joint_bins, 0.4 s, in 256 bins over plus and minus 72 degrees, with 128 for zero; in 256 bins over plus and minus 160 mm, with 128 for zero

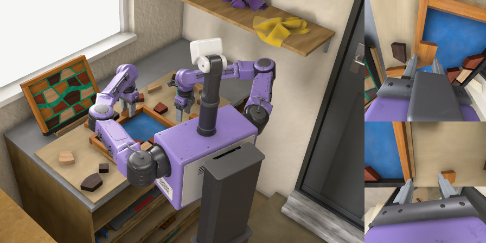R joints 105 53 69 114 -58 -93 -119, 461 -197 85, 1 1 -100, 42 -91 -1, 62. L joints 93 7 83 58 -51 -104 9, 596 16 98, -1 1 -100, -96 -27 0, 38. Torso joints 755. Base. Camera -858 768 1457, 61 -45 -65, -55 -83 5

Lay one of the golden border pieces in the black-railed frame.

128 138 125 127 126 129 121 153 126 114 127 113 128 130 124 97 127 128 128 128
